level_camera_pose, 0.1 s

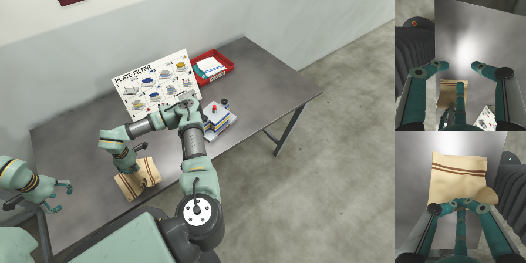R -320 811 373, 0 100 0, 5 0 -100, 0, tips 0 -7 147, 5 0 146, -9 7 147. L -545 733 226, 0 100 0, -95 0 30, 50, tips 0 33 147, 29 -17 147, -29 -16 147. Base. Camera 913, -4 82 57, 100 5 0
R420703343500600500505500400000t500500500i500500500m500500500 L364683307500600500405500530050t500500500i500500500m500500500 B500500500

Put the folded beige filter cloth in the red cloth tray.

R420698343500600500505500400047t500532476i463482463m538476463 Lt500501500
